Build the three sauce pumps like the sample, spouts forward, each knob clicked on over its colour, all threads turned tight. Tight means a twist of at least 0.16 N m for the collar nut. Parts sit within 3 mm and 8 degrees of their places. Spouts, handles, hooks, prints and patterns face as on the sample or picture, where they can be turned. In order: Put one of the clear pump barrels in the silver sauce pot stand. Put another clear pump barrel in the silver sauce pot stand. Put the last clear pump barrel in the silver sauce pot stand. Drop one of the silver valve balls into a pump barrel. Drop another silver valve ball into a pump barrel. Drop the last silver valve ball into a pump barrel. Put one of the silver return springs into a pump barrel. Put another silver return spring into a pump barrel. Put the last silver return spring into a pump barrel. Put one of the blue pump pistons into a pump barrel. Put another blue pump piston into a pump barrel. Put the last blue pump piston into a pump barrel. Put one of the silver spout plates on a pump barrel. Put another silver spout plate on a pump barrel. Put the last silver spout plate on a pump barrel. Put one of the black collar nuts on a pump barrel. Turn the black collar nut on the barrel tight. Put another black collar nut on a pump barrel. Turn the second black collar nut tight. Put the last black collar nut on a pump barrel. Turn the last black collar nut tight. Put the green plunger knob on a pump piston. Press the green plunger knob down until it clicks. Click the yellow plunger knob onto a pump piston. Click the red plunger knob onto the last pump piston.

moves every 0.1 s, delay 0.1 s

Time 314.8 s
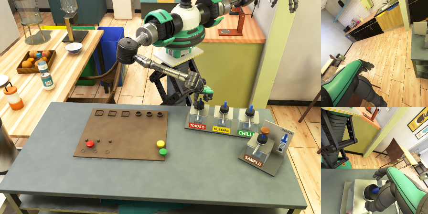C539 R550712517502600499569500572072t514503624i523590625m506590625r490540566l478539559e459644527 L669630623500600500435500576096t515512623i521394624m504394625r487393622l472396602e639639702

R498499520
R501500523t501501501
R509501522
R517500515t501503501
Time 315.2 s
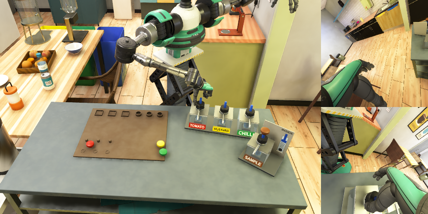C539 R550712524502600498569500572074t514501624i523590625m506590625r490540566l478539559e457643528 L669630623500600500435500576096t515512623i521394624m504394625r487393622l472396602e639639702

R522500506t500505501
R523500494t498505500
R520501485t494504500
R511501478t491501499e515497494
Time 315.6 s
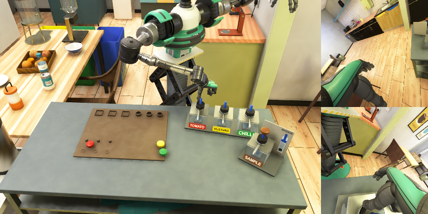C539 R557712528502600499569500572070t522505625i523590625m506590625r490540566l478539559e463642525 L669630624500600499435501576096t515512623i521394624m504394625r487393622l472396602e639639702

R501501474t491495499
R489501475t493491499
R480502481t497489499
R475502493t501489499
